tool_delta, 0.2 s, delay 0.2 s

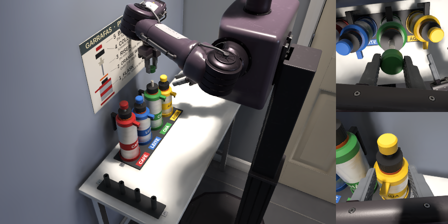R 41 888 1220, -85 49 18, 21 0 98, 50. L -74 756 1130, 0 100 0, 62 0 78, 35. Base. Camera 1111, 0 67 74, 100 0 0

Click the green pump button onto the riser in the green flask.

R500500500 L500499549500500500466 B500500500
